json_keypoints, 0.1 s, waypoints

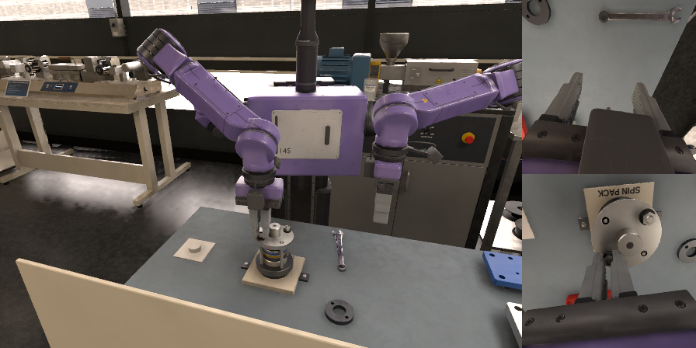R 436 -112 133, 0 0 -100, 15 99 0, 12. L 397 156 171, 0 0 -100, -97 26 0, 70. Base. Camera 1064 -57 557, -91 -7 -41, -7 100 -2
{"right": {"points": [436.1, -112.4, 252.6, 433.8, -127.9, 132.5, 438.7, -96.2, 132.6]}, "left": {"points": [397.1, 156.4, 290.9, 353.5, 168.1, 171.0, 440.0, 144.6, 170.7]}, "base": [0.0, 0.0, 0.000]}

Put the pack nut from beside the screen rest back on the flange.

{"right": {"points": [435.8, -111.2, 252.5, 428.5, -117.6, 132.5, 443.7, -104.3, 132.5]}, "left": {"points": [396.3, 156.9, 290.8, 353.3, 168.1, 170.7, 440.0, 145.3, 170.9]}}
